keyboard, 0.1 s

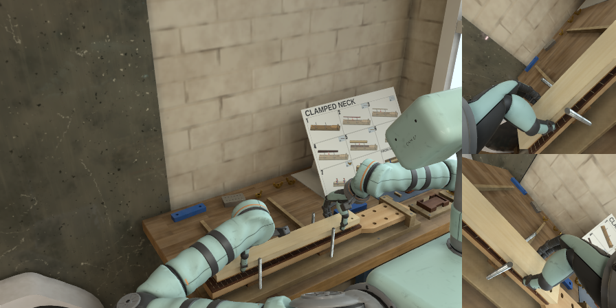R 252 683 942, 0 100 0, -48 0 87, 40, tips 13 11 104, 17 64 105, 4 64 105. L -11 685 797, 0 100 0, 48 0 -88, 40, tips 13 -12 105, 18 -64 105, 4 -65 105. Base. Camera 775, -2 45 89, 100 4 0

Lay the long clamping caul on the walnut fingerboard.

R> w1 x15 L> a1 w1 x15
